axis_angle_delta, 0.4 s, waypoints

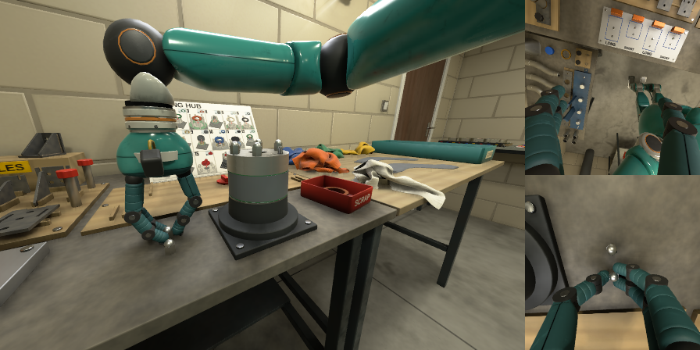R 456 -104 867, 0 0 -100, 18 98 0, 3, tips 0 -12 146, 12 9 147, -12 8 147. L 339 403 1263, 0 0 -100, 0 -100 0, 126, tips 0 75 145, 12 -74 147, -12 -74 147. Base. Head -40 15. Camera 175 -60 1019, 74 -62 -26, -64 -77 0

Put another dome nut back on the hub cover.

right position: 0.0 -0.1 2.3; rotation: 0.00 0.02 1.00 2.9; gripper: 0.0; thumb: 0.0 1.0 -0.4; index: 0.0 -0.5 -0.2; middle: 0.0 -0.4 -0.3
left position: 0.0 0.0 0.0
base: 0.0 0.0 0.0
